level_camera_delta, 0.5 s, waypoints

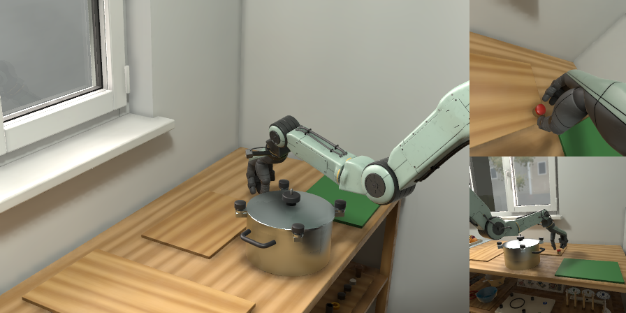R 93 820 1766, 0 100 0, -31 0 95, 39, tips 19 27 149, 31 83 150, 8 86 150, -13 49 79. Base. Camera 1662, 1 37 93, 100 -2 0

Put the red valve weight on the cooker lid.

R496527501500500500485t500507500i500491500m500491500r500499499 B500500500
